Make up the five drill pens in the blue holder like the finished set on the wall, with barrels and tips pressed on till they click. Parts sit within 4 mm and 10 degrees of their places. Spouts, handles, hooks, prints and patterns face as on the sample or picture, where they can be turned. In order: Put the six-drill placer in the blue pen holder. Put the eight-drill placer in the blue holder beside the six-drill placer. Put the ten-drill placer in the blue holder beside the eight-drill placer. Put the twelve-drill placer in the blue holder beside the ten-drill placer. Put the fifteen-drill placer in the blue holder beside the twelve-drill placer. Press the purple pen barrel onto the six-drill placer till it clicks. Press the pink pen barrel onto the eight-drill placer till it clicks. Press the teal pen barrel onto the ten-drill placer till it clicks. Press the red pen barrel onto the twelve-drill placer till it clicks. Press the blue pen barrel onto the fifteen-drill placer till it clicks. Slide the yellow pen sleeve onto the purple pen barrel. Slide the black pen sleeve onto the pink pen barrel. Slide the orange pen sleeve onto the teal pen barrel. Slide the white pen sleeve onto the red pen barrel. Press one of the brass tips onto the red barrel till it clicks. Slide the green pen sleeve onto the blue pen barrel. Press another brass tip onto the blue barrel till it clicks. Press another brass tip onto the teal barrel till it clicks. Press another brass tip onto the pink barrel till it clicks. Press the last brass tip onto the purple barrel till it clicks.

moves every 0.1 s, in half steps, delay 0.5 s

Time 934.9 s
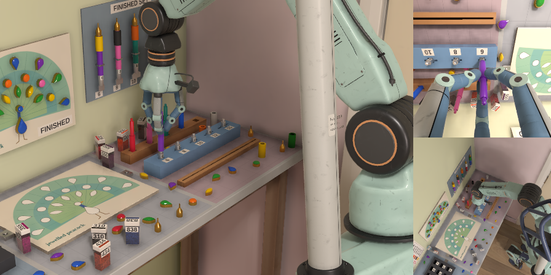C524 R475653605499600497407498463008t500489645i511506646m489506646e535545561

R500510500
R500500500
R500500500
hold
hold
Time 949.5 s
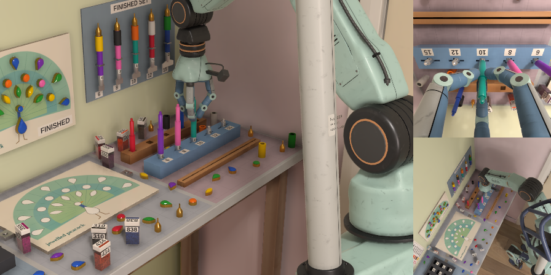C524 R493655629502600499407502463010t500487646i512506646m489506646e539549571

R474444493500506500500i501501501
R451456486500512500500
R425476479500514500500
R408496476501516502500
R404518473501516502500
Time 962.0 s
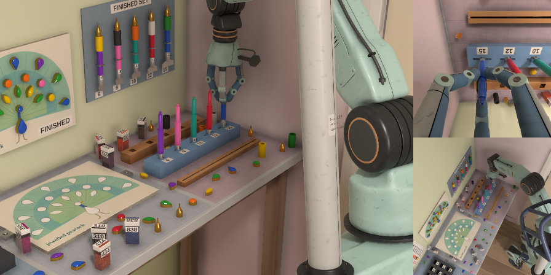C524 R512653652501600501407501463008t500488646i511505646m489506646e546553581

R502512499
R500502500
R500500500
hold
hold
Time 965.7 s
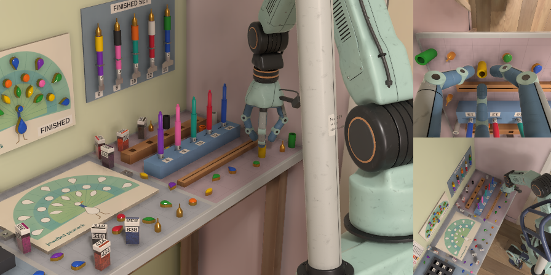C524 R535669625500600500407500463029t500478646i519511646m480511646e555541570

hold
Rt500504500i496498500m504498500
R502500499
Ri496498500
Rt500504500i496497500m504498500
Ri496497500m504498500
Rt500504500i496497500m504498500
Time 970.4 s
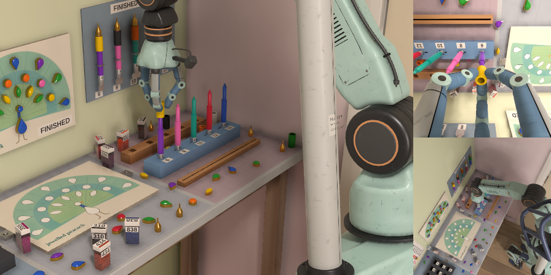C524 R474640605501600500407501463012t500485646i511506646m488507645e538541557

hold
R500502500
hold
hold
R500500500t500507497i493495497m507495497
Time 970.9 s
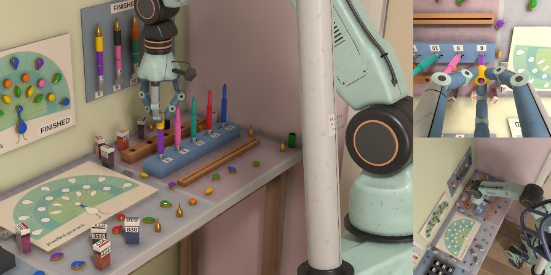C524 R474646605501600500407501463012t500485646i512506645m488506645e536543559

R500498500t500502499i498498499m502498499
Rt500499500i501500500m499500500
R500494500t500497500i502501500m497501500
R501472502500502500500t500495500i504502500m496502500
R500452504500506500500t500494500i506504500m495504500
R501452521501512502500t500496500
R501460542503520505500
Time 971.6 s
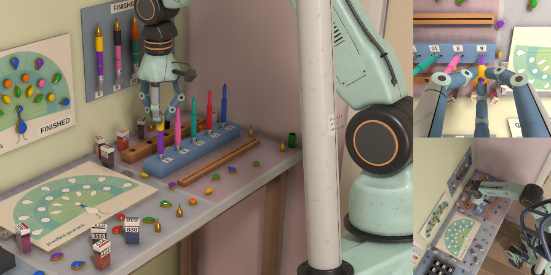C524 R474646605501600500407501463014t500484646i512506646m487507646e536543559

R503472564502528506500
R505482582503532508500
R508492594503532508500
R511500598501532509500
R511516595501532509500
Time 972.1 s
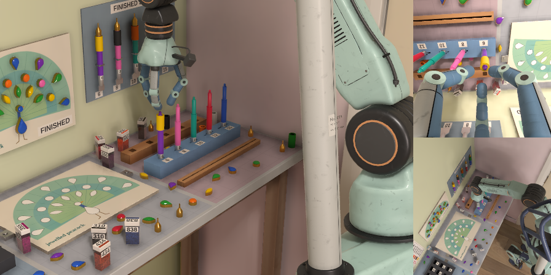C524 R474637608500600500405500469027t500478646i518510646m482510646e538541558

R510534593501530509500
R506550587503526508500
R501560580503524508500
R499568572502522506500
R496574567502520506500
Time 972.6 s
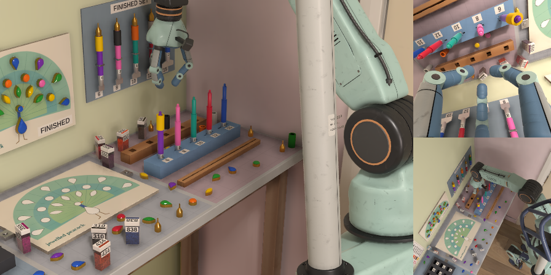C524 R476634632493600502400493499028t500478646i519511646m481511646e537547567

R492578562502516506500
R494574554502514506500
R494560539500512504500
R496542527499508503500
R499522513
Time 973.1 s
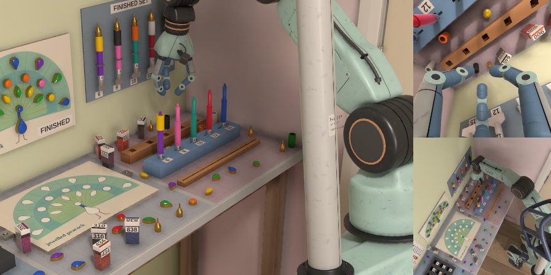C524 R477650654487599505404487523028t500478646i519511646m481511646e534562582

hold
hold
hold
R497514502
R494528502
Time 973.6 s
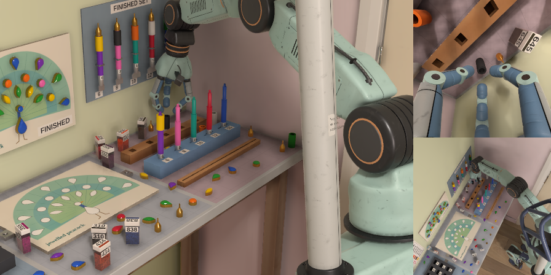C524 R476666666484599506407483533028t500478646i519511646m481511646e531579592

R496532500
R497526499
R498514501
hold
hold
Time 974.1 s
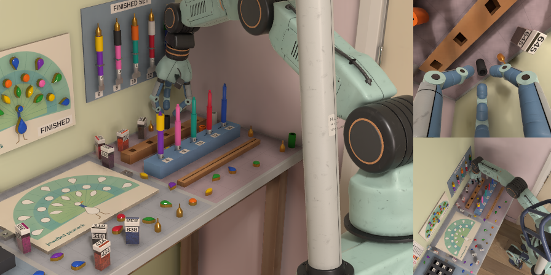C524 R475668666484599506407483533028t500478646i519511646m481511646e531580592

hold
Rt500504500i497498500m503498500
R502500499
Ri496498500m504498500
Rt500504500i496498500m504498500
Rm504498500
Rt500504500i496498500m504498500
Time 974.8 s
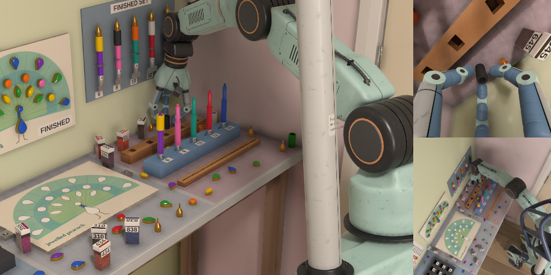C524 R475673666484599506407483533028t500478646i519511646m481511646e530584593

Rt500504500i496498500m504498500
Rt500499500i499500500m501500500
Rt500503498i495497497m505497497
Rt500507496i490494494m510494494
Rt500509496i488493493m512493493
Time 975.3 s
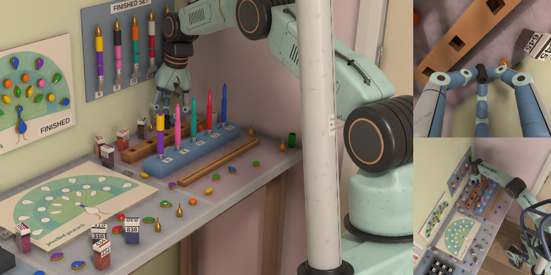C524 R475673666484599506407483533017t500484646i514508646m486508646e530583593

Ri489494494
R502488499
R506464494500498500500
R509442480500496500500
R512430459502490499500
R515426443501486497500
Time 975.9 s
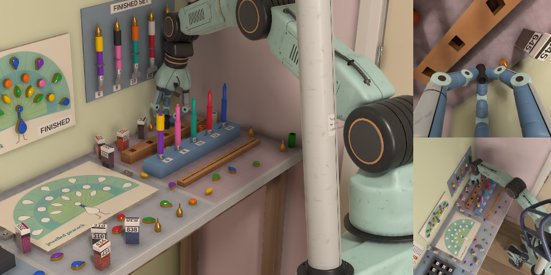C524 R475673666484599506407483533013t500485646i513507646m488507646e530583593

R516424433499482498500
R516424428498478497500
R513422428500474496500
R511422429500470496500
R511422431498466497500
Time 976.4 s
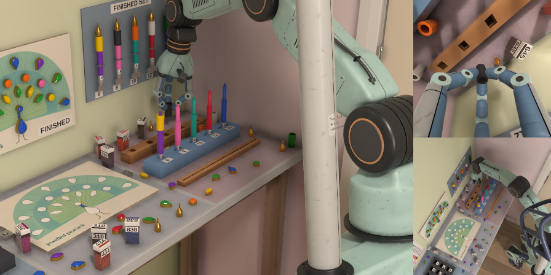C524 R477660660484599506405483528013t500485646i513507646m488507646e533573589

R511432431498464497500
R510446430498462497500
R508464428498462497500
R508488428498464497500
R507508441498470497500
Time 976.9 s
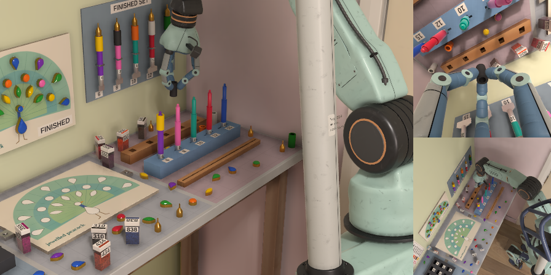C524 R481638640486599503401485505013t500485646i513507646m488507646e539551574

R506518461497478499500
R501516480497488499500
R500508493
R499502498500498500500
R500500500
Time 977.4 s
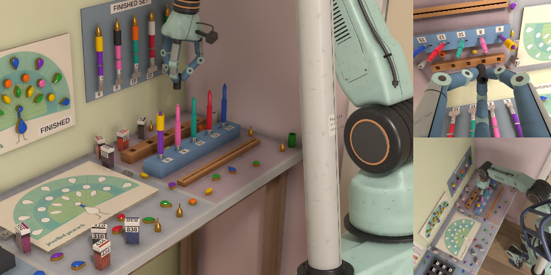C524 R484629621488599498405488471013t500485646i513507646m488507646e546539561

hold
R501506502
R499516503501500497500
R498522501
R498522501
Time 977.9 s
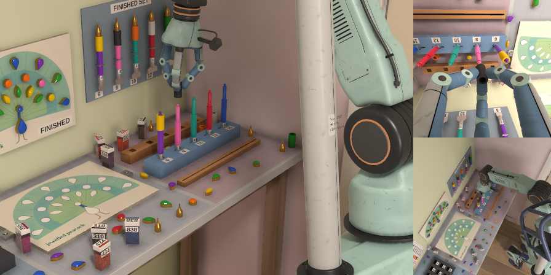C524 R484631617489599496408488463013t500485646i513507646m488507646e546538559

R500518500
R500514500
R500516500
R498518501
R498522501
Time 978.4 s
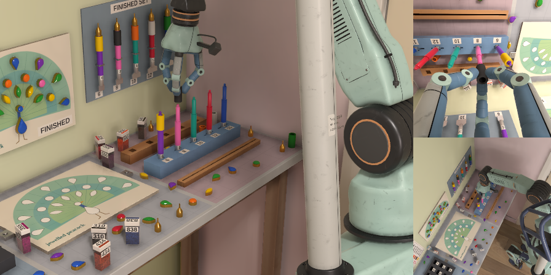C524 R484635617490599496408489463013t500485646i513507646m488507646e545539560

R500532500t500508496i490493494m510495495
R500534500
R500532500
R502526499
R500522500
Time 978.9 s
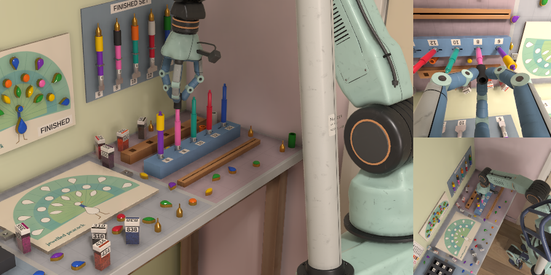C524 R484639617490599497408489463012t500485646i512507646m488507645e544540561

hold
R500504500
hold
hold
R500500500t500506498i492495496m507495497
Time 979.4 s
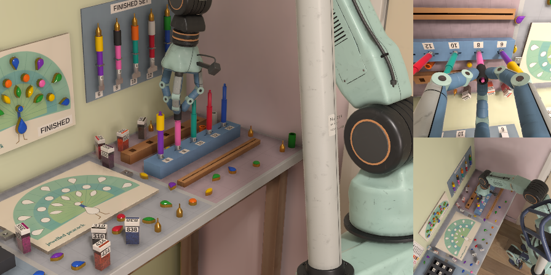C524 R484646617490599496408489463012t500486645i513506646m488507646e543542563

R500498500t500502499i497498499m502498499
Rt500499500i501501500m499501500
R500494500t500497500i503502500m498502500
R500474500t500496500i504502500m497502500
R499456503499500498500
R499458520497500495500i502502500m497502500
R497470540496500493500t500498500i502502500m497502500
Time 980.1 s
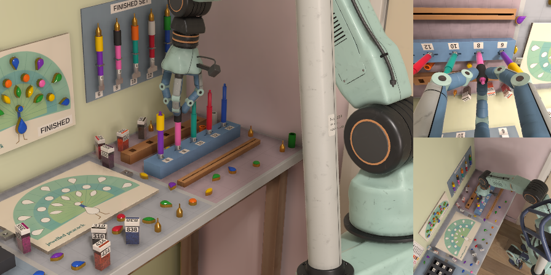C524 R484646617490599496408489463013t500485646i513506646m488507646e542542563

R498490563496500491500
R503508579495500489500m498501500
R509534580494500487500
R513556572494500487500
R521570565494500487500m499500501
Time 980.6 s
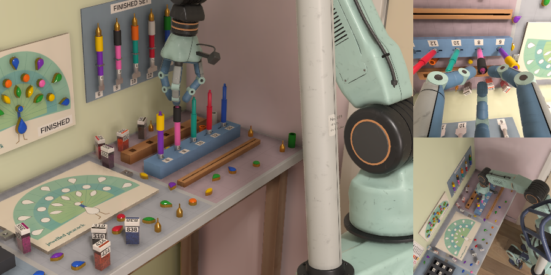C524 R484639619491600495408490463022t500481646i517509646m485509646e543541563

R529576560494500487500
R536574548495500489500
R540572541495500489500
R534558528496500491500t500499501
R524540515497500492500
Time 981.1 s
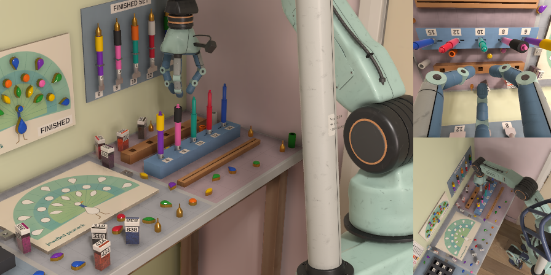C524 R486644638502599490407498463026t500479646i519510646m482511646e535557578

R510520505
R503506501
hold
hold
R499514498
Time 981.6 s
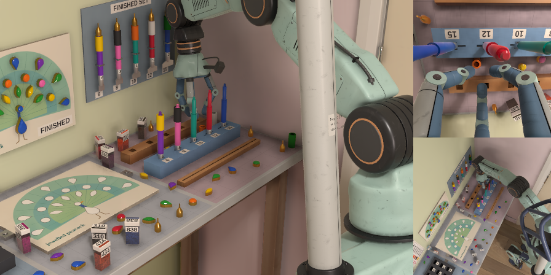C524 R495663651513598484407506463027t500479646i519510646m481511647e532576591

R501528497
R501532497
R500526500
R500514500
hold
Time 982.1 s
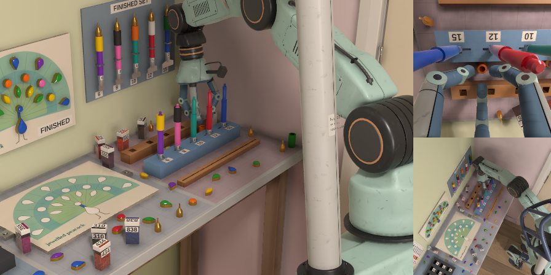C524 R497666651515598484407508463028t500478647i519510646m481511647e532578592

hold
Rt500506499i496498500m504498500
R500504500
Rt500506500m504498500
Rt500502500m504498500
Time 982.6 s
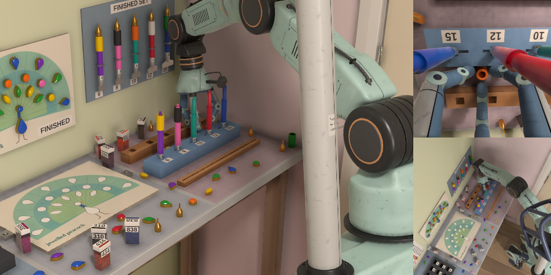C524 R497672651515598484407508463026t500478647i519510646m482510646e532580592

Rt500499500i501500500m504498500
Rm504497500
Rm504497500
R502500499m504497500
Rm505498500
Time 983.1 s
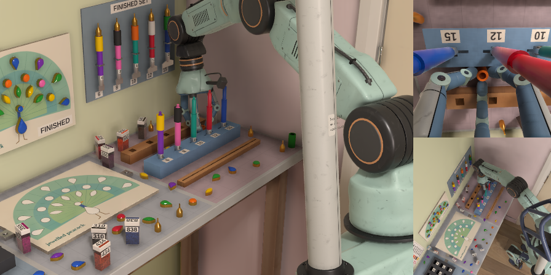C524 R497673651515598484407508463018t500484647i516510647m486508646e532580592

R500500500m505497500
Rt500502499i497499499m503499498
Rt500506498i493496497m506496496
R500496500m504497496
R498474501i494496497m505497497
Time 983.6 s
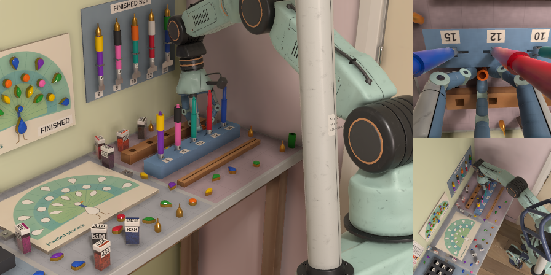C524 R497673651515598484407508463015t500482647i517510647m492505647e532580592

R495450503t500506498i493495497m506497497
R487428506501500502500t500506497m506496496
R478414507i492495496
R474408500501500502500t500506497
R476408492503500501500t500507497i491494496m506496496
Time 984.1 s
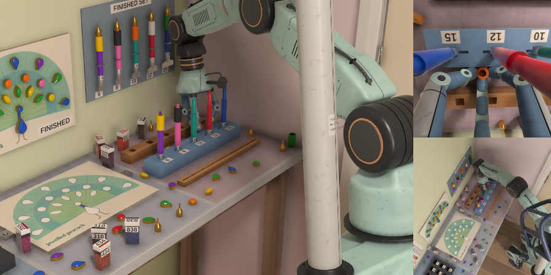C524 R497672651515598483407508463010t500484646i515509646m496503645e532580592

R483408480504500502500m507496496
R488412467i491493495m507496495
R498422449501500502500t500508496
R505436437501500502500
R510460434502498503500t500509496i490493494m508495495
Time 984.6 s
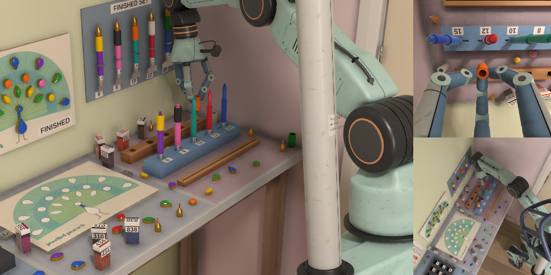C524 R492650652513598485407507463009t500484646i514509646m496502645e532576590

R510484439
R509506451
R506518468500500500500m508496495
R502514484
R501506494
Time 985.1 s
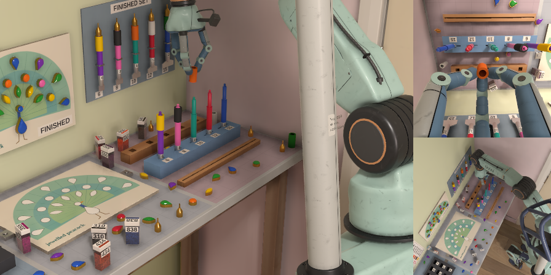C524 R491629639511599488407506463008t500485646i514509646m496502645e535559579

hold
hold
R498504504499500498500
R496510505497500495500
R493512504496500493500
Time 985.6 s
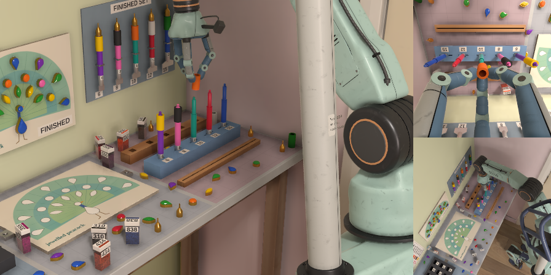C524 R492631629510599489408505462008t500485646i514509646m497502645e539549571

R495512503496500493500
R495510503497500495500i490492495m507496496
R495512503497500495500
R497516502
R499518503
R501516502
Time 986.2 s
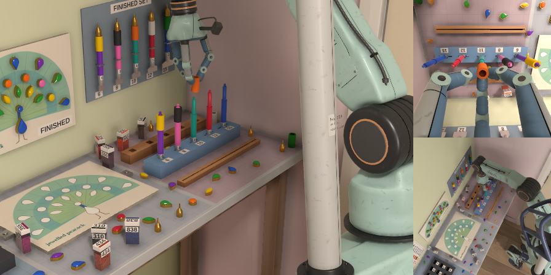C524 R492632630513598487408507462008t500485646i514509646m497502645e537551573

R502514499i490491494
R500516500
R500520500
R500528500
R500534500
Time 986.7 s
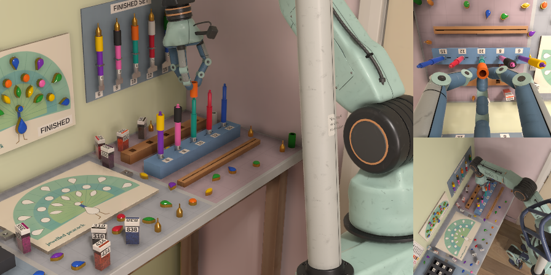C524 R491636631517597484408510462008t500485646i514509646m496502645e534555575

R500534500
R500534500m504498497
R500526500t500505498i494497497m504497497
R500514500t500501500i498500500m501499500
R502504499t500500502i500501502m497502503
